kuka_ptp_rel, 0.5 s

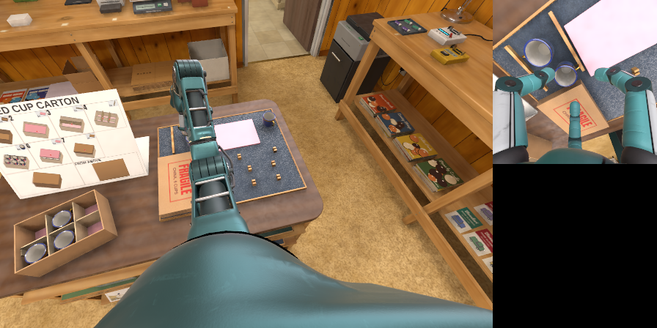R joints -2 50 72 16 -87 154, 666 40 121, 0 -5 -100, -86 -51 3, 67, tips 0 -42 153, 36 21 152, -37 21 153. Torso joints 519. Base. Camera 99 -16 681, 54 -12 -83, -23 -97 0

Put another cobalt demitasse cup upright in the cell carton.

PTP_REL {A1 0.00, A2 0.10, A3 0.06, A4 0.00, A5 -0.16, A6 0.04}
SET_torso({t1 -16.3})
